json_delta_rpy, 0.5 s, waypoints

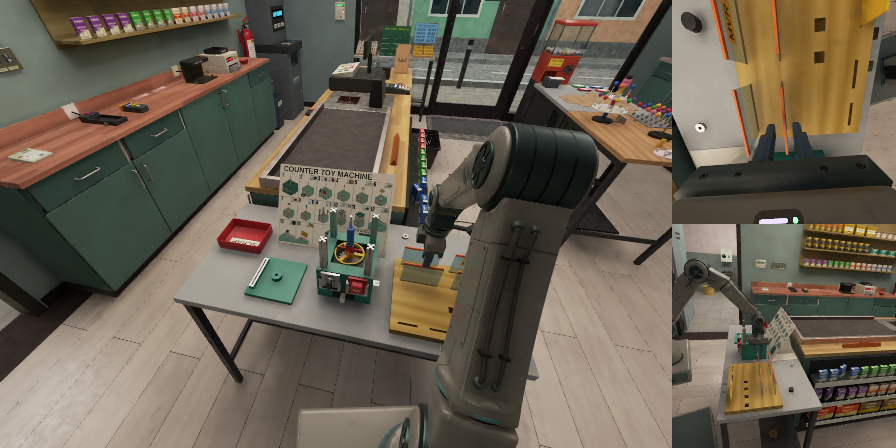R 535 -135 120, 2 -1 -100, -97 24 -2, 24. Base. Head -1 41. Camera 8 148 734, 75 -2 -66, -3 -100 0

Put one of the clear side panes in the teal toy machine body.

{"arm": {"position": {"x": 0.7, "y": -0.2, "z": -45.3}}, "head": {"pan": -0.1, "tilt": 0.0}}
